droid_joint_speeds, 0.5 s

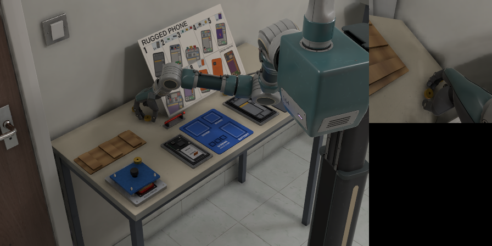R joints -17 30 33 100 17 -66 27, 360 -552 16, -2 -1 -100, 66 -75 0, 34, tips 15 22 124, 24 71 125, 6 71 125, -10 40 66, -22 39 59. Torso joints 759. Base. Camera 743 1048 1205, -25 -76 -60, -94 33 -2

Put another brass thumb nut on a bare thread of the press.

[0.00, 0.00, 0.00, 0.00, 0.00, 0.00, 0.00, 0.83, 0.000, 0.016, 0.000, -0.001, -0.022, 0.000, 0.000, -0.019, 0.000, 0.000, 0.000, 0.000, 0.000, 0.000, 0.000, 0.000, 0.000, 0.000, 0.000]
